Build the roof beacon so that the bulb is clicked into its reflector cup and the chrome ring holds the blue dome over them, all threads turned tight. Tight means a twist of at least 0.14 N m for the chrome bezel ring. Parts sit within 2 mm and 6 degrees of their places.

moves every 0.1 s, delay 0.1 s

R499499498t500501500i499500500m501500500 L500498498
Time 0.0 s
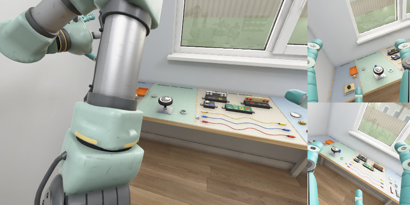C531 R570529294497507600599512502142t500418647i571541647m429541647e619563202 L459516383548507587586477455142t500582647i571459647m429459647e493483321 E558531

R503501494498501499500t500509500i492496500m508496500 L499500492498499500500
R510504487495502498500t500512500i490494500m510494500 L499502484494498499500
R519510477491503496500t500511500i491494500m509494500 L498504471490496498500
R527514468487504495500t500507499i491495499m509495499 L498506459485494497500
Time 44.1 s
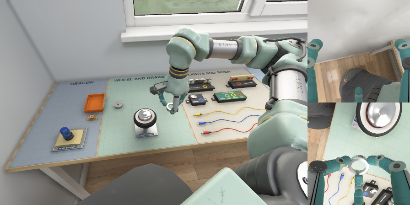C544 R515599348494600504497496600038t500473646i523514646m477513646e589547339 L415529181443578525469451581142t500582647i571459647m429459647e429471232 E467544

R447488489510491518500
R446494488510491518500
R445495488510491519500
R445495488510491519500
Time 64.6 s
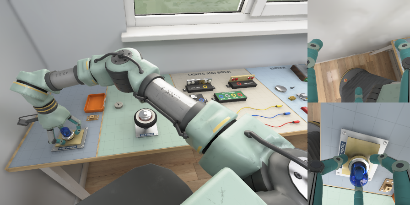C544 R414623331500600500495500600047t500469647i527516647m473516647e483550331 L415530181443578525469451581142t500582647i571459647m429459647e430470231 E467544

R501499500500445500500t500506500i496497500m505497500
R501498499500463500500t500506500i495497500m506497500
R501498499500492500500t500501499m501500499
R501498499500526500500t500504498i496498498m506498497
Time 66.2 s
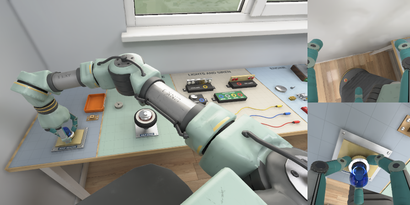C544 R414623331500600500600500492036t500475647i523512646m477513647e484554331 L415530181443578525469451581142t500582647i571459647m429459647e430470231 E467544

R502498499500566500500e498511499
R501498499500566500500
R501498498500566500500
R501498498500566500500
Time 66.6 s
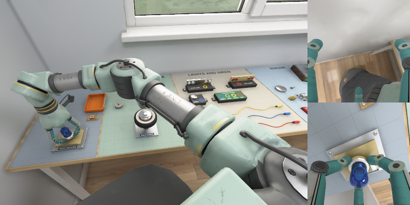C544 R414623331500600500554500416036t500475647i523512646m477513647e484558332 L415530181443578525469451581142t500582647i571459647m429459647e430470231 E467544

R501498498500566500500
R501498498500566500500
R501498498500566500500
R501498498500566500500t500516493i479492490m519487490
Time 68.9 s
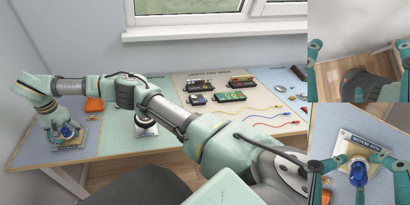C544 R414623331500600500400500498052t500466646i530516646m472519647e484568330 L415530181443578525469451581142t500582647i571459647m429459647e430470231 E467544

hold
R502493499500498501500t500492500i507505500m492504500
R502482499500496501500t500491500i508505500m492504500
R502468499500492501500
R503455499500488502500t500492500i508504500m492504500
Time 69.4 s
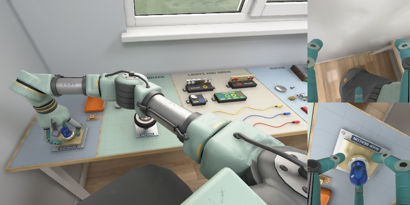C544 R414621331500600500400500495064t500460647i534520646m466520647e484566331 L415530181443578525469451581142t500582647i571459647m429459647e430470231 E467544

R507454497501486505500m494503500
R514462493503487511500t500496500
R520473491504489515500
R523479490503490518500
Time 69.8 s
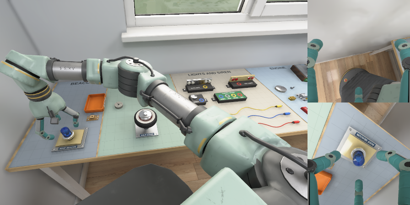C544 R416606329491600502403492479079t500452647i541523646m459524647e492559338 L415530181443578525469451581142t500582647i571459647m429459647e430470231 E467544

R523480490503490519500e540519522
R522480489503489519500
R522481489504489518500
R521481489504490517500
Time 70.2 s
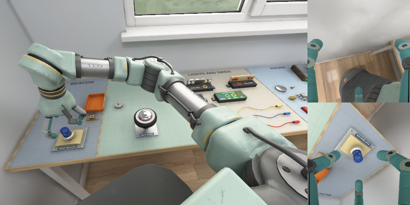C544 R423598326468595504411471466080t500452647i542524646m459524647e507565345 L415529181443578525469451581142t500582647i571459647m429459647e430470231 E467544

R518484491503492515500
R514488493502494512500
R510492495501496507500
hold
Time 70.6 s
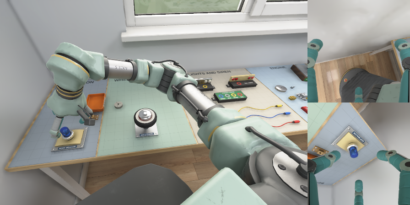C544 R428593323452587504421458456080t500452647i542524646m459524647e516569348 L415529181443578525469451581142t500582647i571459647m429459647e430470232 E467544

R502497498500499501500
hold
hold
hold
hold
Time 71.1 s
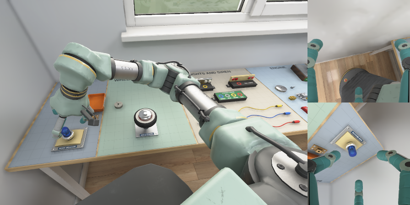C544 R429592322450587503422457455080t500452647i542524646m459524647e516569348 L415529181443578525469451581142t500582647i571459647m429459647e430470232 E467544

hold
R501500500
hold
hold
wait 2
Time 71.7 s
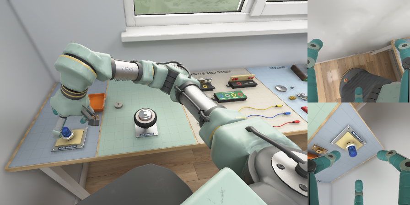C544 R429593323450587503422457455080t500452647i542524646m459524647e516569348 L415529181443578525469451581142t500582647i571459647m429459647e430470232 E467544

hold
hold
hold
hold
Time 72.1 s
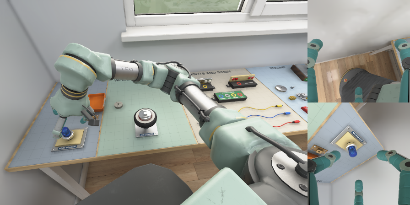C544 R429593323450587503422457455080t500452647i542524646m459524647e516569348 L415529181443578525469451581142t500582647i571459647m429459647e430470232 E467544

hold
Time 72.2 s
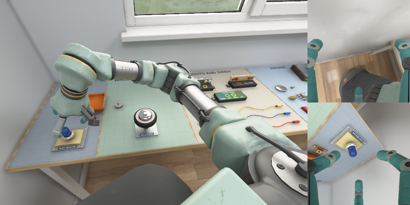C544 R429593323450587503422457455080t500452647i542524646m459524647e516569348 L415529181443578525469451581142t500582647i571459647m429459647e430470232 E467544

hold
hold
hold
hold
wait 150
done
